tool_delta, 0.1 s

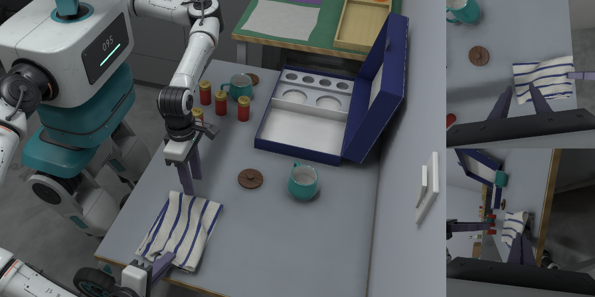R -141 919 514, 38 44 81, -14 90 -42, 3. L -88 848 692, 9 99 -8, -31 -5 -95, 46. Base. Camera 945, -1 72 69, 100 1 0

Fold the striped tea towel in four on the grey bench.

R500501497501500501523 L497497531499500501500 B500500500
